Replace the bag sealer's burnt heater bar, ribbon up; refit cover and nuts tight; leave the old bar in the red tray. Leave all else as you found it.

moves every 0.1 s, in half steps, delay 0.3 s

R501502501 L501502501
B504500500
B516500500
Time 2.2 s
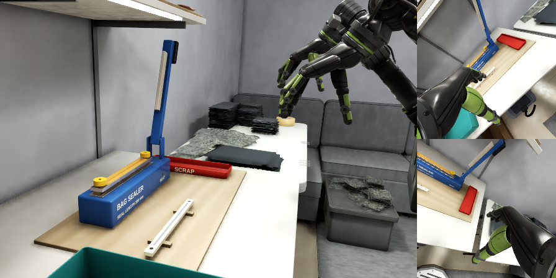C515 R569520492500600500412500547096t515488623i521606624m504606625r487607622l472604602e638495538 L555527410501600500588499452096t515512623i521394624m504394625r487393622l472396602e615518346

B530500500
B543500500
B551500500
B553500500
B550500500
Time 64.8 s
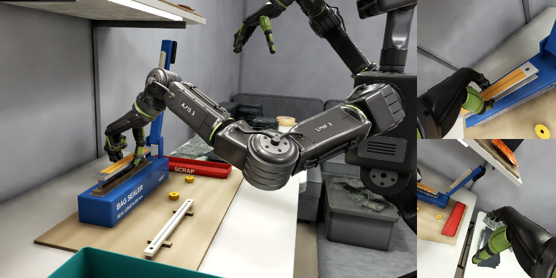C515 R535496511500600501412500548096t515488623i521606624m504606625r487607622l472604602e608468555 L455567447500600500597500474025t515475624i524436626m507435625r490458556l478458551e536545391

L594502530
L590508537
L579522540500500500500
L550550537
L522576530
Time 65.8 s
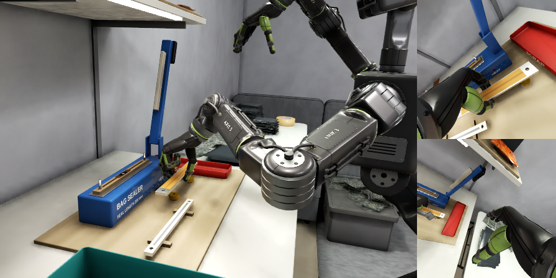C515 R535496511500600501412500548096t515488623i521606624m504606625r487607622l472604602e608467555 L484586462499600499597500475025t515475624i524436626m507435625r490458556l478458551e544552385

hold
hold
hold
hold
hold
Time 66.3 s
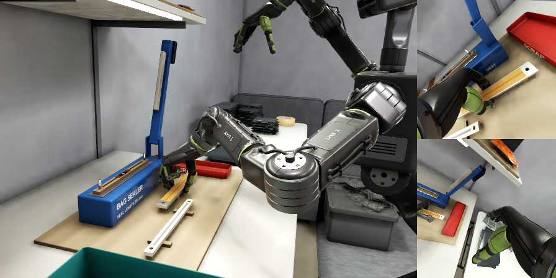C515 R535496511500600501412500548096t515488623i521606624m504606625r487607622l472604602e608467555 L484590461499600499597500475024t515475624i524436626m507435625r490458556l478458551e544552384

L503498497
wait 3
Lt501489498i499506499m499505499
Lt499500500i500501500m500501500
Lt500502500i500498500m500498500
Lt500504500i500496500m500496500
Lt501507499i500489499m500490499r500501502l500501501
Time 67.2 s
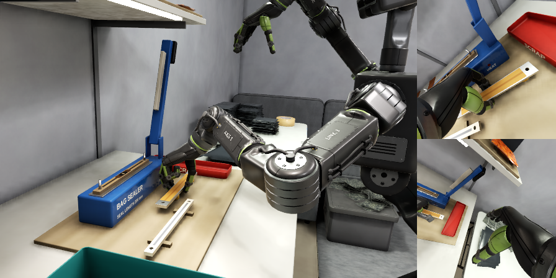C515 R535496511500600501412500548096t515488623i521606624m504606625r487607622l472604602e608467555 L484590461499600499597500475026t515476624i524435626m506435626r490458556l478458551e544552384

L503496500t500506500r500503503l500501504
L504484498t500502500i500494500m500495500r500501506l500501503
L504468498i500499500r500500504l501501505
L500446497r500501503l500500503
L493428493500500503500t500499500r500500502l500500503
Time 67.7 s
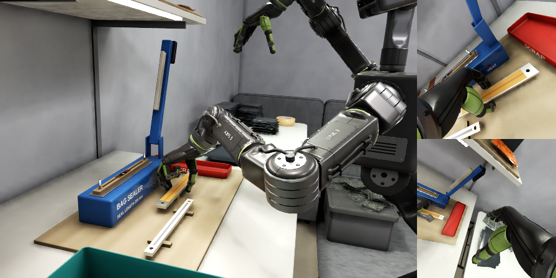C515 R535496511500600501412500548096t515488623i521606624m504606625r487607622l472604602e608467555 L484588461499600499597500475044t515483624i524424625m507425625r490460560l478460554e544552384

L474420485r500500502
L452424473501502501500r500500502
L430446462503502503500r500500502l501500501
L415472454502500504500
L411488453l500501501
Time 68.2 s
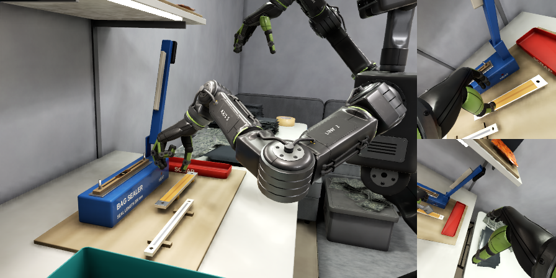C515 R536496511500600501412500548096t515488623i521606624m504606625r487607622l472604602e608467555 L477570458498600499597502474042t515482624i524425625m506425625r490460564l478460558e541547386

L415498454502500504500l500501501
L440502465
L466500478
L485500490
L497502495
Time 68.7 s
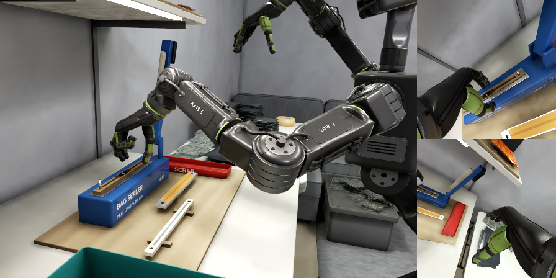C515 R535496511500600501412500548096t515488623i521606624m504606625r487607622l472604602e608467555 L454566447496600501596504473042t515482624i524425625m506425625r490460566l478461560e537545390

hold
hold
L503500500
hold
L504500498
hold
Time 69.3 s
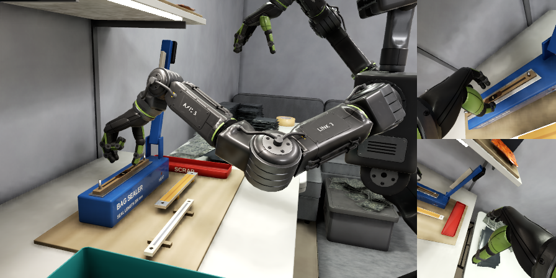C515 R535496511500600501412500548096t515488623i521606624m504606625r487607622l472604602e608467555 L451566446496600501596504473042t515482624i524425625m506425625r490460566l479461560e536545391

Lt500494500i500505500m500505500
L504508501t500490500i500510500
L506518502501498501500t500496500i500504500m500505500
L506522502t500496500i500505500m500505500
L504524501t500501500i500501500m500501500
L504522501t500494499i500503500m500502499l500500499
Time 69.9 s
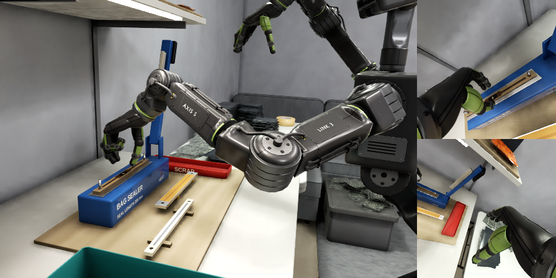C515 R535496511500600501412500548096t515488623i521606624m504606625r487607622l472604602e608467555 L451568446495600501596505474029t515475624i524432625m506430625r490460566l479461560e537546391

L506520500t500497500m500502500l501500500
L504516498500498500500t500494499i499503499m500504499l500500499
L504512498t500500501i500501500m500502500l500500501
L506510500t500494498i500503499m500503499l500500499
Lt500502501i500499501m500500501l500500501
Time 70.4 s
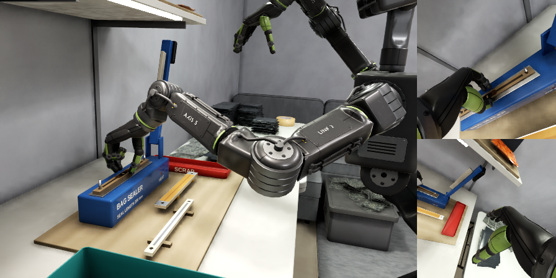C515 R535496511500600501412500548096t515488623i521606624m504606625r487607622l472604602e608467555 L451573447495600501597505474021t515471624i524435625m506434625r490460566l479461559e538548391

L504508498t500503501m500499501
Lt500505502
Lt500505501
Lt500505501
L505508497t500503501i500506500m500505500
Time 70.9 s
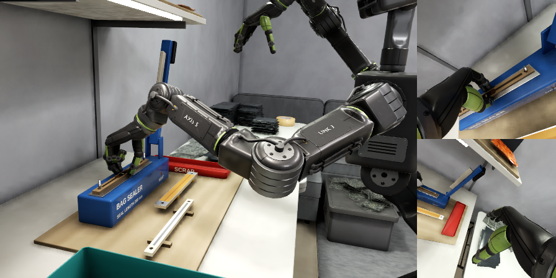C515 R535496511500600501412500548096t515488623i521606624m504606625r487607622l472604602e608467555 L451573447495600501597505475019t515469624i523435626m506435625r490460566l478461560e538548391

L505504497t500502501
L505500497t500501500i500507499m500506499
Li500502500m500506500
Lm500505500
Lt500496499i500502499m500500499l501500499
Lt501491498i500505498m499502498r500499499l501500498
